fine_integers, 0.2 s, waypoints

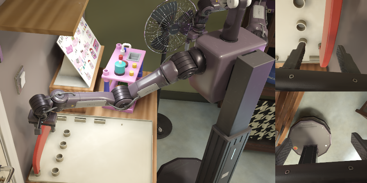R 410 -169 1021, 0 0 -100, 0 -100 0, 110. L 273 789 942, 29 -10 -95, 56 82 9, 58. Base. Camera -754 1027 1995, 64 -45 -63, -53 -85 7
40976,-16881,102067,31400,-11,-35,11000,27304,78882,94229,8530,26944,-119,5825,0,0,0

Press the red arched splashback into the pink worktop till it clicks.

40980,-16882,102037,31398,-11,-36,11000,27978,79565,92963,8518,26949,-52,5825,0,2,2
